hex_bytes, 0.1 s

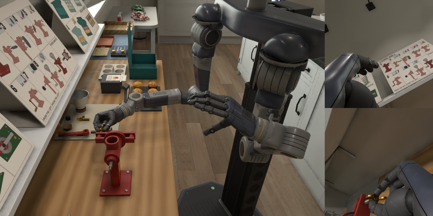R -216 619 810, 0 1 -100, -100 9 0, 3, tips 16 34 124, 16 59 125, 6 45 63, -10 43 56, -22 42 51. L 113 400 594, -88 40 28, 39 92 -6, 96, tips 15 12 123, 21 -106 124, 4 -106 125, -13 -107 122, -28 -104 102. Base. Camera 781, 1 54 84, 100 -2 0

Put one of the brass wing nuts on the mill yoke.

8008027FC7F2800803FFF800800800800800800800800800800800800800800800800800800800800800000800800800800800800800800800800800800800800800800800800
